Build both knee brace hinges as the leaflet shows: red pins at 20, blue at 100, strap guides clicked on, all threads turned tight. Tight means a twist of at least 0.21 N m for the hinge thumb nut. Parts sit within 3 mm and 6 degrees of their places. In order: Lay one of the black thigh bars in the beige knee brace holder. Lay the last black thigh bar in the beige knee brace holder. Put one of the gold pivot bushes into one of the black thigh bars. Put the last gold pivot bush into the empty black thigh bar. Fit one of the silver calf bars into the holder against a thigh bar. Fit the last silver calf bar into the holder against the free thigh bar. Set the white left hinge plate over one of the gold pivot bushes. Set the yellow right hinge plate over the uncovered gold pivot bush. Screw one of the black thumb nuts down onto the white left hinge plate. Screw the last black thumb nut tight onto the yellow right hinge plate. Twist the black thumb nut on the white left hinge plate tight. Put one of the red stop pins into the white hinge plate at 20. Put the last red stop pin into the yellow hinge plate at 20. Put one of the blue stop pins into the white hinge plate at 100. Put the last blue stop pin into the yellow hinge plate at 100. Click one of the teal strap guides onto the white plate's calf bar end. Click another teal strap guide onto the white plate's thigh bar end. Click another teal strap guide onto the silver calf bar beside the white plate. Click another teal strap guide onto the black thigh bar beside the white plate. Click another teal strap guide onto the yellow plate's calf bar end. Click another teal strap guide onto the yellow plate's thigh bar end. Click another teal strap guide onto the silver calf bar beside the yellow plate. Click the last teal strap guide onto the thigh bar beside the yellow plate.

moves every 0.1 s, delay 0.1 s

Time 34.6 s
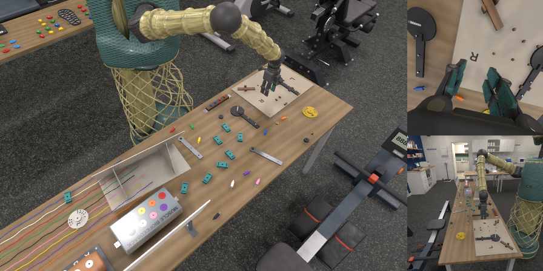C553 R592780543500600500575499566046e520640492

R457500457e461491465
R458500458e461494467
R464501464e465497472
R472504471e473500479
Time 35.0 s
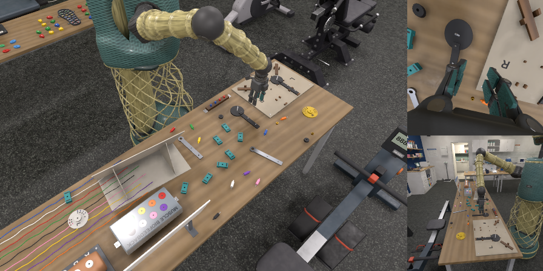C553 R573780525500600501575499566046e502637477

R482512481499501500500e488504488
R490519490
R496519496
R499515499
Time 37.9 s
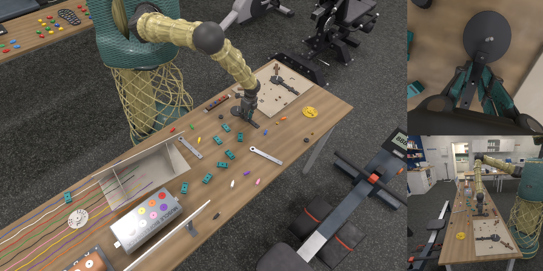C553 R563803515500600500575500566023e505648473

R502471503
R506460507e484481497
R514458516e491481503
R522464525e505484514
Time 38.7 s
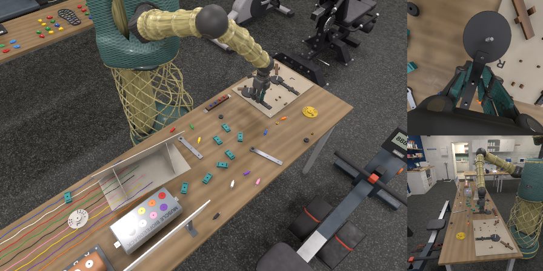C553 R580780533500600500575501566023e508638482

R544500547e537511536
R543501546e534513536
R537505540e530514534
R530510532e525516528
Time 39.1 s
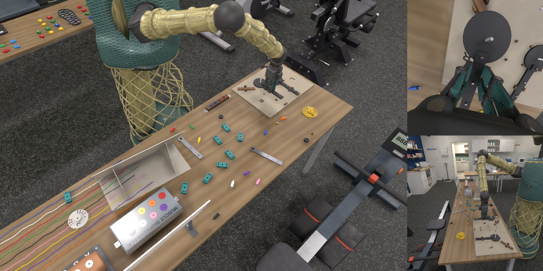C553 R599781553499600500575501566023e525642498

R519520521e520519519
R510528510e516521512
R504526504e510517506
R501518500
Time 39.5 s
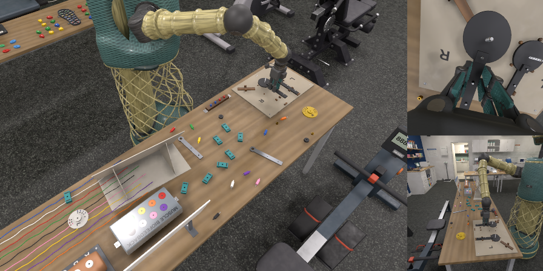C553 R607790561500600500575500566023e535650508

R499508500
R499501500
R499499499
hold
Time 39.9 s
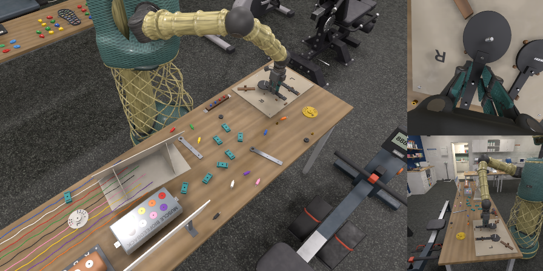C553 R607793561500600500575500566023e537653509

hold
hold
hold
R500505500
R501511499
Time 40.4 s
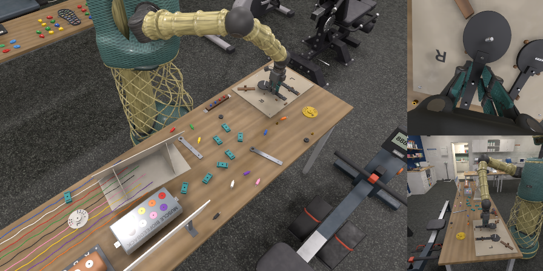C553 R607794560500600500575500566023e536653508

R501513499
R501511499
R500509500500501499500
R500507500
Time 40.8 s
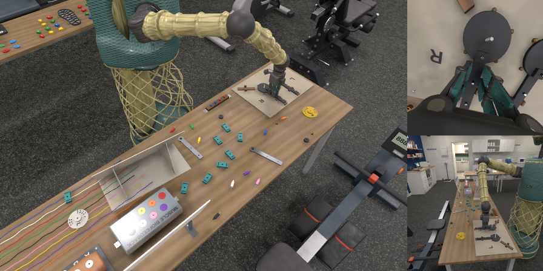C553 R608799560500600500575500566023e538657509

R499504500
R500501500
R500500500500500500500
hold
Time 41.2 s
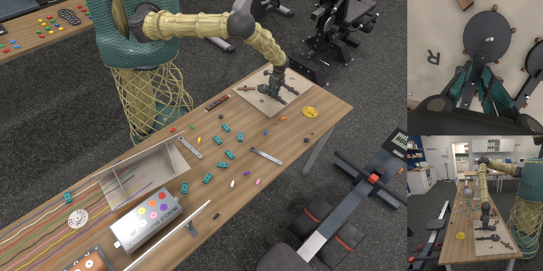C553 R608801560501600500576499565023e539658510

hold
R499500500500500500520
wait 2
R500500501
hold
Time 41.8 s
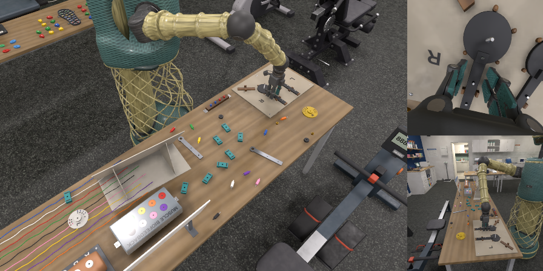C553 R607801560501600500576500566043e539658510

hold
R500500500
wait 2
R500494500
R500486500
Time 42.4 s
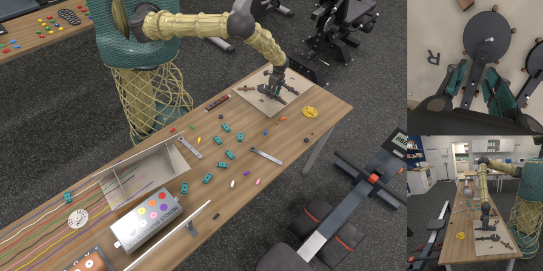C553 R607801560501600500576499565043e539658510

R500474500e492486494
R500465499500500500486e488481491
R499463491500501501500e486480488
R499468482500502501500e484482484
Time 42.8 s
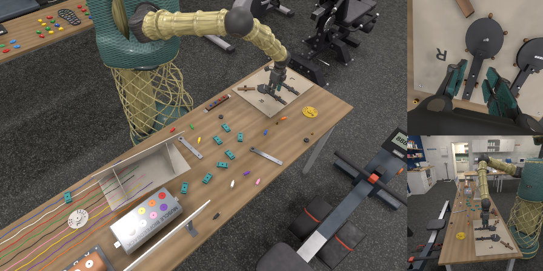C553 R607791560501600500576499565043e535652507

R499478468500504500500e482489478
R499489456500505500500e481497473
R499496447500506501500e480501470
R499499442500507501500e480504469
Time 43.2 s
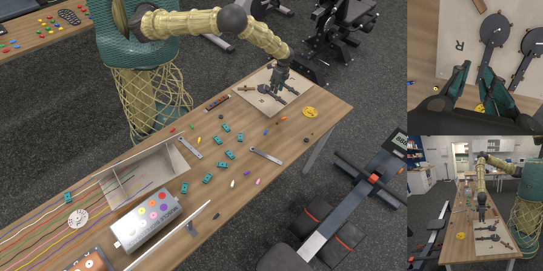C553 R607780546501600500579499561029e527646498

R499500440500507500500e479505469
R497501442499507500500e479506472
R497503451499506500500
R499506461499504500500
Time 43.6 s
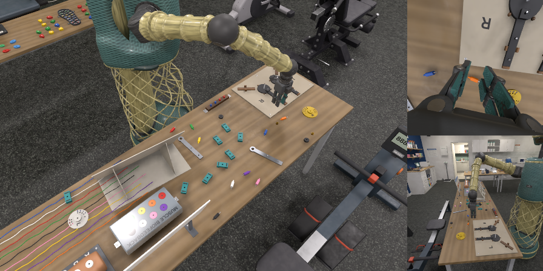C553 R605780521500600500585500553029e518649485

R500515475500503500500
R500524488
R500523496
R500515499
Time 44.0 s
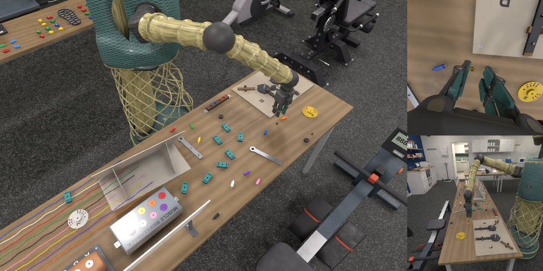C553 R605787508500600501588500548029e515654480

R500506500
R499502501
hold
R500500502
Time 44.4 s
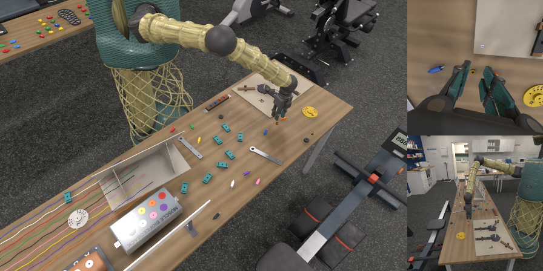C553 R605791508500600500588500548029e517656481

hold
R500499501
hold
hold
R499505500
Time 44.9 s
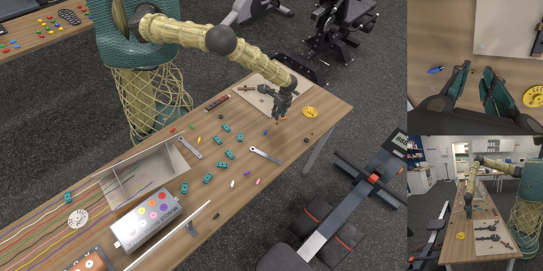C553 R605791508500600500587500548029e517656481

R498512499500500500494
R498519499e504512499
R499522499e506514500
R499520499e506513501
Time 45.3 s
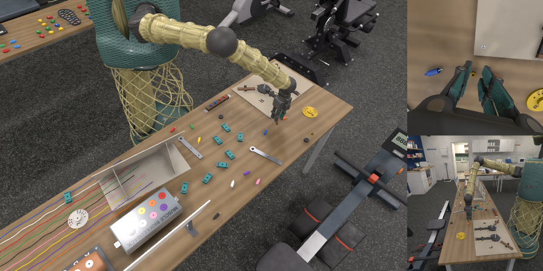C553 R604796508500600500587500548023e518659481

R499514500e505509502
R499507501e502504501
R500501501e501502500
hold
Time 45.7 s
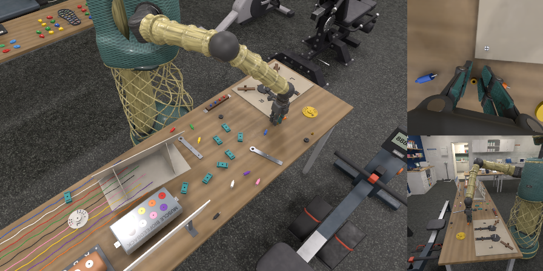C553 R604803507500600500587500549023e520663481

R500500500499501500476
hold
R500499501500500500500
hold
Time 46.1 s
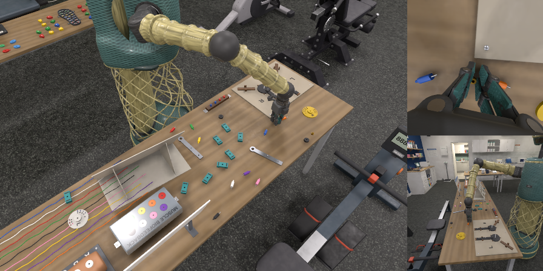C553 R604803507500600500588500548012e521663482

hold
hold
hold
R500493501
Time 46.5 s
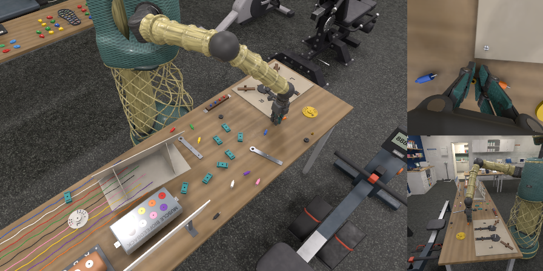C553 R604803507500600500588500548012e520663481

R500485501
R500472504
R500463509500499500500
R502460520e494477504
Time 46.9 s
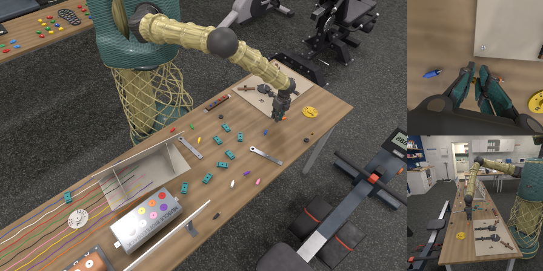C553 R604794508500600500588500548012e519658481

R504464532500498500500e500480510
R506475545500496501500e510484520
R507486555500496501500e518489527
R507495561500496500500e522493532
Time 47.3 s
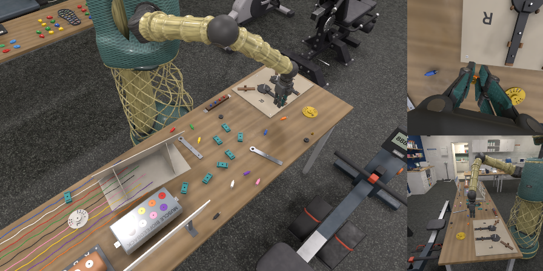C553 R607781524500600500586500552012e519649486

R508498562500496500500e524498534
R508499563500496500500e524499536
R508500562500496500500e523500537
R507500562500496500500e522501538
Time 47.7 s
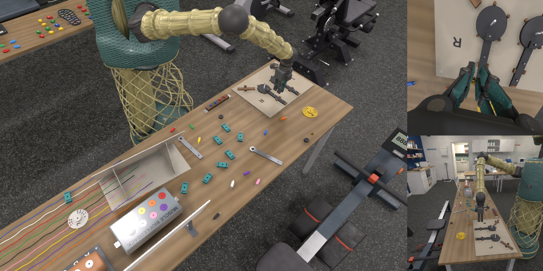C553 R611780551500600499582501557012e529647501

R507500563501496500500e521503539
R507500563501496500500e520504540
R507500561500496499500e518505539
R507500553500496499500e515505535
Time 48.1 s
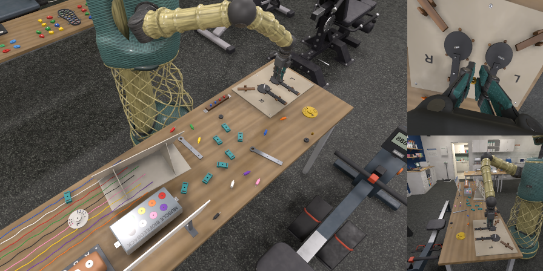C553 R615780579499600500579501562012e539648519

R505502544501497500500
R503509528501498500500
R502516516
R502517507
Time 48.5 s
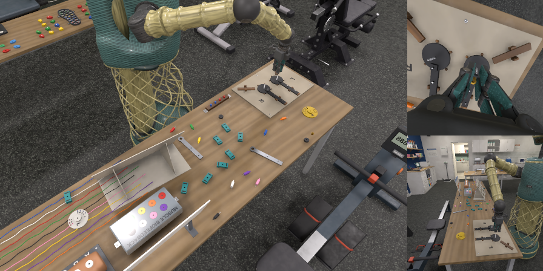C553 R617783595500600500576501565012e545651532

R500515502
R500508499
hold
R500499499
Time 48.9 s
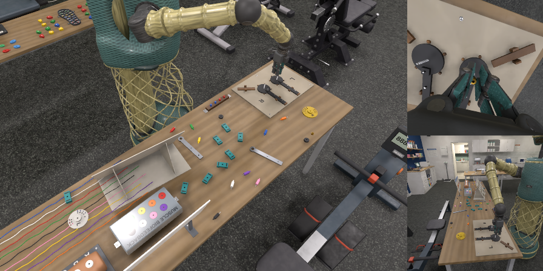C553 R617788596500600500576500565012e547655534

hold
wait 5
R500503500
R500505501
R500506501
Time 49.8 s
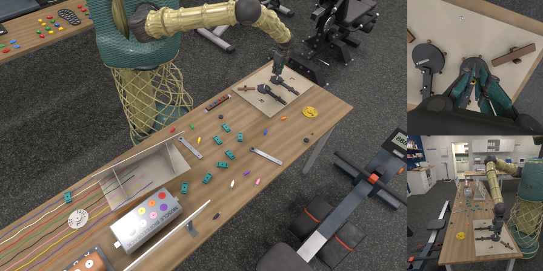C553 R617789596500600500576500565012e547655534

R500506501
R500508500
R500509500
R500512500
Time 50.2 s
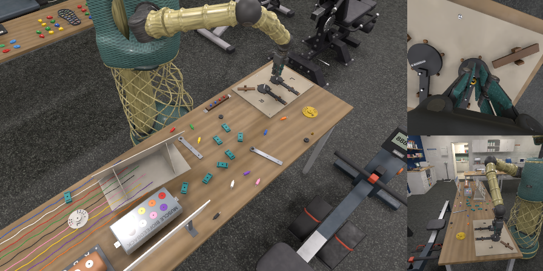C553 R617792596500600500576500565012e548657535

R499514500
R499513500e503510500
R500510501
R500506501
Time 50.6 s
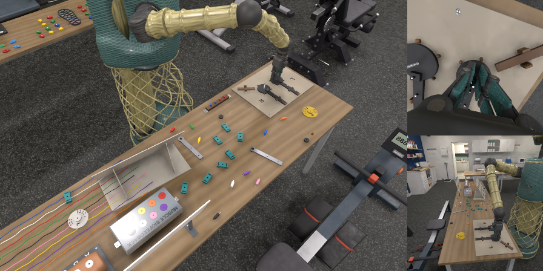C553 R617797596500600500576500565012e550661536

hold
hold
R500501500500500500510
hold
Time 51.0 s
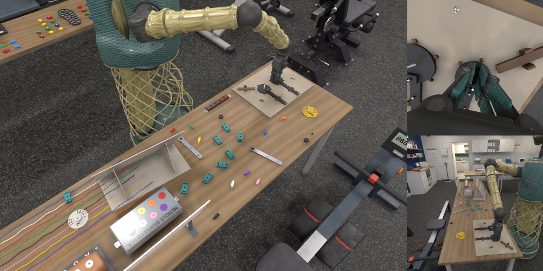C553 R617799596500600500576500565012e550662536

hold
hold
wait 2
R500494500
R500486500
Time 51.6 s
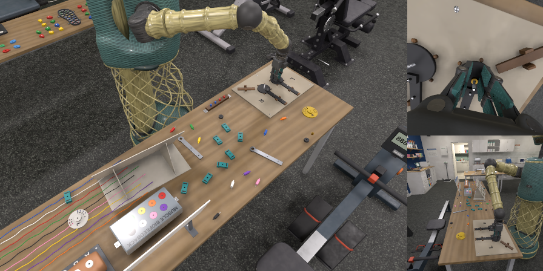C553 R617799596500600500576500565022e550662536

R500473500
R500464498500500500508
R503464490e490481486
R507472479500501500500
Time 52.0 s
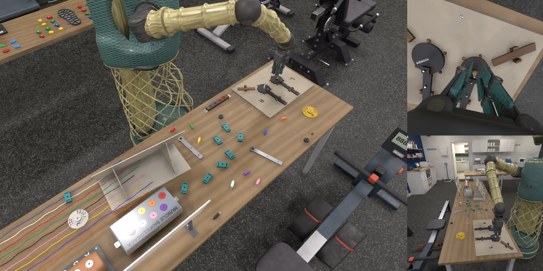C553 R618786596500600500576500565025e547654534

R512485464500502500500
R516494453500503501500
R518498446500503501500e492509469
R520500442500503500500e492511469
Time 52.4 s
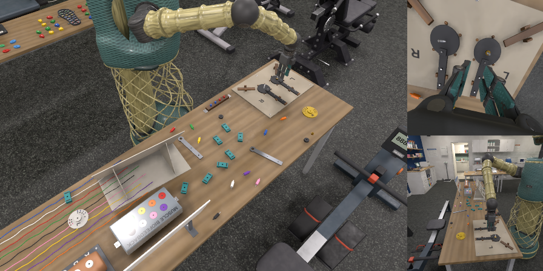C553 R623780578500600500578500562030e543652524

R520500441500503500500e492512471
R519500440500503500500e493514473
R520500440499503499500e492513475
R520500441499504499500
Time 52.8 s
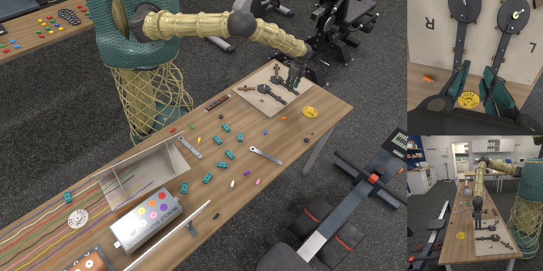C553 R631780552500600500581500559030e539657511

R520500441500504500500
R520499441500503500500
R520499441499503499500
R520500441499504499500e498520488
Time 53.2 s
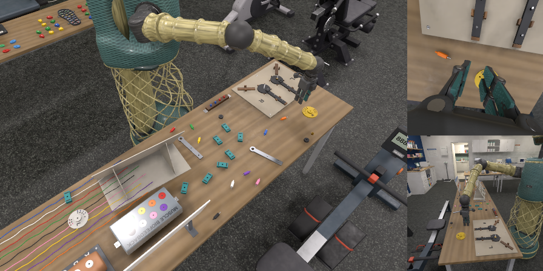C553 R640780525500600500584500554030e537664502

R520500442500503500500e500526490
R519501443500503500500e502527494
R517502450499503499500
R514506460499502499500
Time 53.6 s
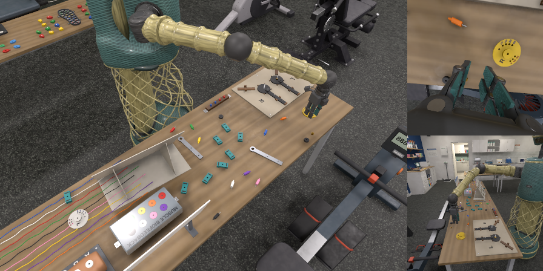C553 R647780499499600501587500550030e536675498

R510515475
R506524487499501500500
R503523496
R501516500
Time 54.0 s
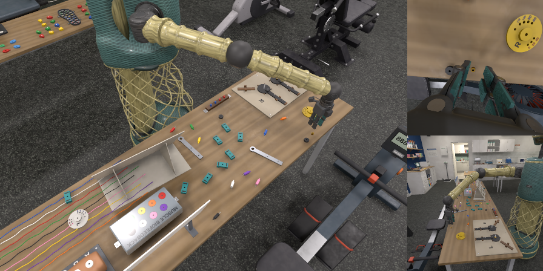C553 R651788489499600500588501548030e539686501

R500507502
R499502502
R500499502
hold
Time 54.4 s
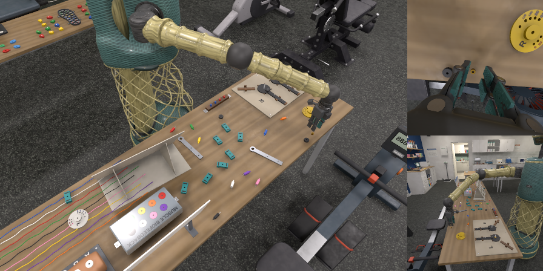C553 R651791489500600500588500548030e540689502

hold
hold
R499506501
R498513501500500500494
R497520500
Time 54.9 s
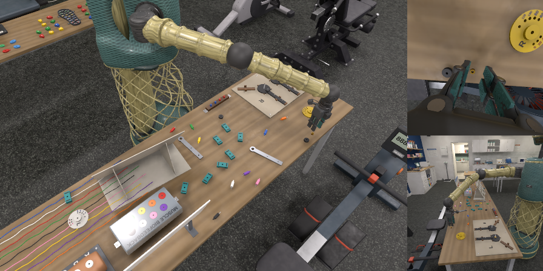C553 R651792489500600500588500548030e540689502

R498522499
R499520500
R500514500
R500506500
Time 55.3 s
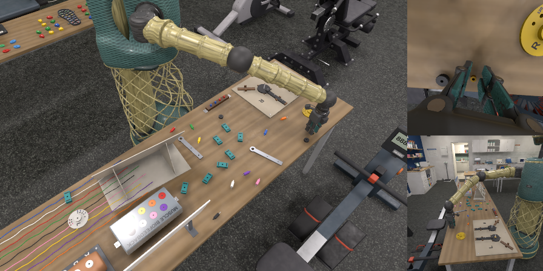C553 R650801489500600500587500548024e541695503

hold
hold
R500500501500500499476
R500500501
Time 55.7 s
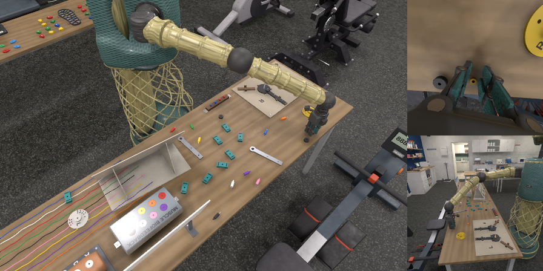C553 R650803489500600500588500548024e541697503

R500499500500500500500
hold
hold
hold
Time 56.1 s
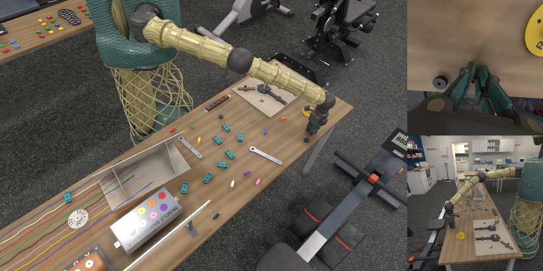C553 R650803489500600500587500548012e541696503

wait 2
R499493501
R499485501
R498472503e494479491
R495462507e492470487
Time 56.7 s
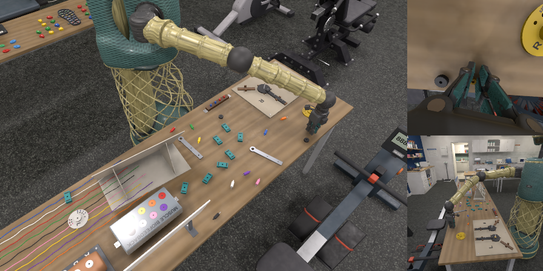C553 R650800489500600500588500548012e540694502

R489459517500499500500e489459486
R482462527500498501500e486455487
R474474539500497501500e485458488
R468485547500497501500e486463490
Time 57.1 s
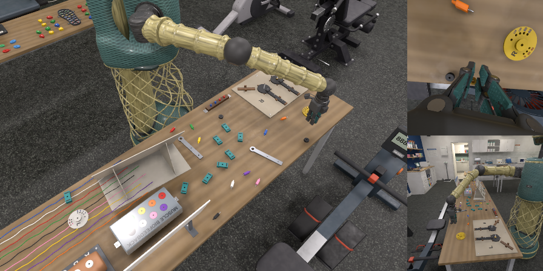C553 R646784496501600499587500550012e535677496

R465495551500496501500
R464499553501496501500
R464500554501496501500
R464500553500497501500
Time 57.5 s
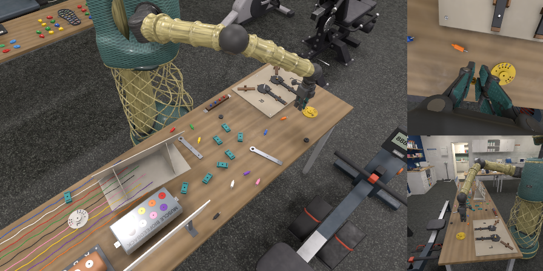C553 R632780517501600499584500554012e530662494

R464500554500497501500e499480509
R464500554501496501500
R464500553501496501500
R464501552500496501500
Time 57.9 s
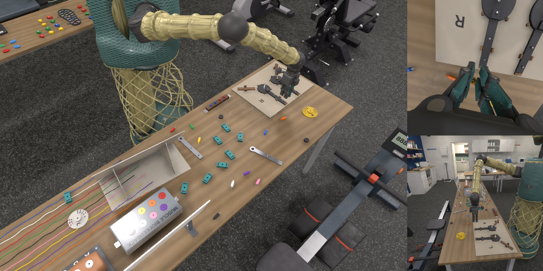C553 R616780541501600500581500559012e529651498

R465501553500496501500
R466500552500497500500e505485521
R469500545500497500500e505488520
R475502537501497501500
